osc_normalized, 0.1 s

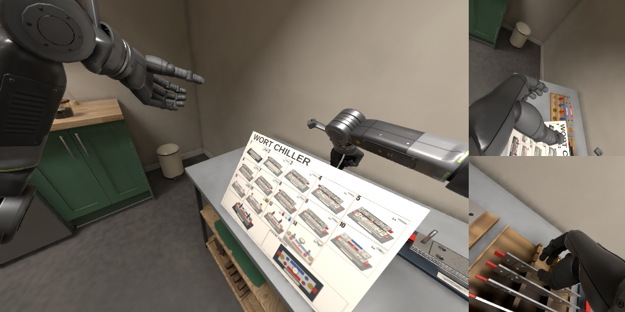R 683 -369 126, -1 0 -100, 57 -82 -1, 14, tips 15 32 124, 24 61 126, 6 61 125, -10 40 66, -22 39 60. L 601 112 421, 50 -79 -35, -69 -61 39, 84, tips 15 3 125, 21 -96 126, 4 -96 125, -13 -96 122, -27 -95 107. Base. Head 1 18. Camera 210 1 476, 85 1 -53, 1 -100 0

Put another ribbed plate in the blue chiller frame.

[-0.003, -0.004, -0.052, 0.000, 0.000, 0.000, 0.71, 0.000, 0.000, 0.000, 0.000, 0.000, 0.000, 0.000, 0.000, 0.000, 0.000, 0.000, 0.000, 0.000, 0.000, 0.000, -0.002, -0.001, 0.001, 0.000, 0.000, 0.000, -0.76, 0.000, 0.000, 0.000, 0.000, 0.000, 0.000, 0.000, 0.000, 0.000, 0.000, 0.000, 0.000, 0.000, 0.000, 0.000, 0.000, 0.000, 0.000, 0.000, 0.000]
